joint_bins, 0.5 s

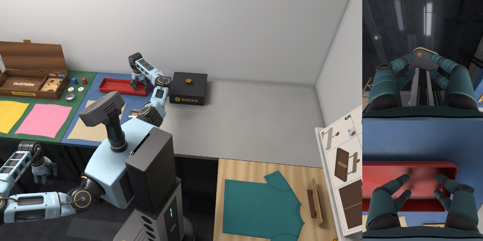R joints 56 72 -48 55 -103 92 -41, 444 -625 26, 0 0 -100, -94 -35 0, 49, tips 18 -33 131, 19 33 131, -19 32 131, -19 -33 131. L joints 130 50 -124 124 -70 76 -5, 386 175 111, 0 0 -100, 35 -94 0, 30, tips 19 23 131, 19 -23 131, -19 -23 131, -19 23 131. Torso joints 578. Base. Camera -543 479 1279, 36 -57 -74, -87 -50 -3

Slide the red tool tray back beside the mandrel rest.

130 128 128 128 127 130 128 114 128 128 128 128 128 128 128 129 128 128 128 128 128 128 128 128 128 128 128 68 128 128 128 128 128 128 128 128 128 128 128 128 128 128 128 128
